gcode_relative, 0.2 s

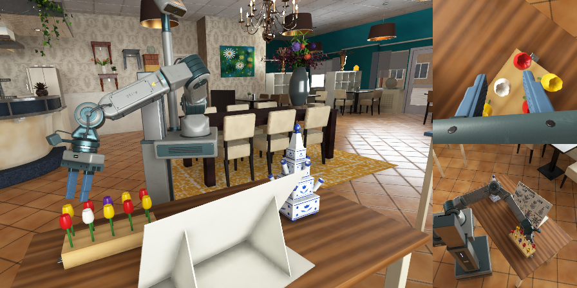R -214 -613 203, -15 -34 -93, -92 39 1, 43. Base. Camera 184 -1215 487, -2 97 -24, 100 1 -4

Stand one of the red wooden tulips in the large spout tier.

G91 G1 X-26.3 Y-10.9 Z-13.5 A0.1 B-0.2 C-1.8 S42.8
